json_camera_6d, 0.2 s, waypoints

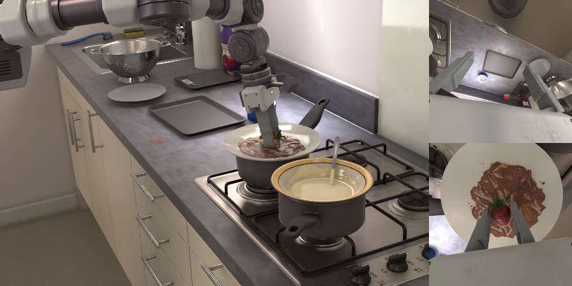R 132 -4 1402, 26 92 29, -37 38 -85, 36. L -244 -390 1612, 6 92 38, -52 -29 80, 104. Camera 657, -6 -92 -38
{"right": {"position": [0.132, -0.004, 1.402], "rotation": [0.891, -0.109, -0.442, -0.374, 0.377, -0.847], "gripper": 0.036}, "left": {"position": [-0.244, -0.390, 1.612], "rotation": [-0.849, 0.250, -0.466, -0.525, -0.291, 0.800], "gripper": 0.104}}

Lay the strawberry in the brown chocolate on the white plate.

{"right": {"position": [0.132, -0.003, 1.402], "rotation": [0.891, -0.109, -0.442, -0.374, 0.376, -0.847], "gripper": 0.034}, "left": {"position": [-0.244, -0.390, 1.612], "rotation": [-0.849, 0.250, -0.466, -0.525, -0.290, 0.800], "gripper": 0.104}}
